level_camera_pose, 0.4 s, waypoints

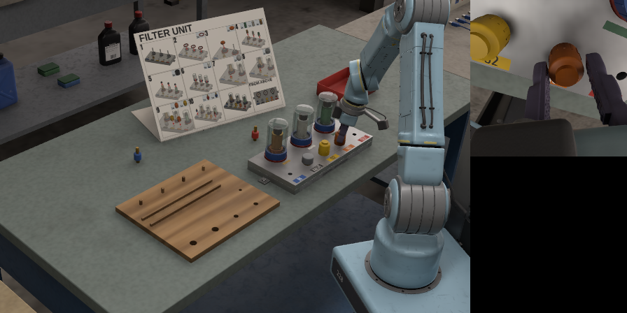R 320 1008 1656, -19 98 5, 19 -1 98, 33. Base. Camera 1918, 2 55 84, 100 -4 0
R580752664481598505519499598033 B500500500

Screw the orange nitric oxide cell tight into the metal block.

R579752665483598508538499592020
